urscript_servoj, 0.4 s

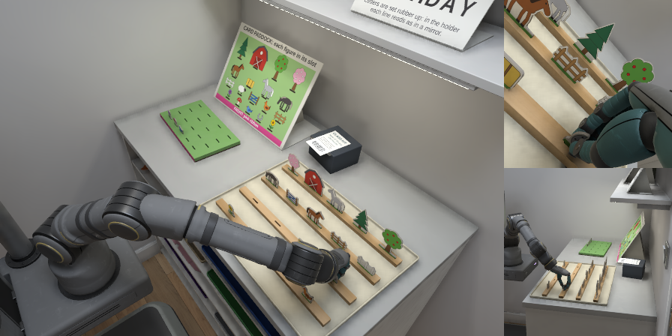R joints 56 47 8 62 36 48 -69, 507 -393 33, 9 0 -100, 100 -2 9, 0, tips 13 34 104, 17 45 105, 3 44 106. Torso joints 455. Base. Camera 110 -638 769, 43 59 -68, 80 -59 -1
servoj([0.9710, 0.8212, 0.1394, 1.0889, 0.6200, 0.8313, -1.2116])
rq_move(255)
set_thumb([0.013, 0.034, 0.104])
set_index([0.017, 0.045, 0.105])
set_middle([0.003, 0.044, 0.106])
set_torso([0.455])
set_base([0.000, 0.000, 0.0000])

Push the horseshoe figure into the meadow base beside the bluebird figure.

servoj([0.9634, 0.8003, 0.1268, 1.0541, 0.6050, 0.8770, -1.1722])
set_thumb([0.014, 0.046, 0.099])
set_index([0.017, 0.039, 0.102])
set_middle([0.004, 0.037, 0.103])
set_base([0.000, 0.000, -0.0001])
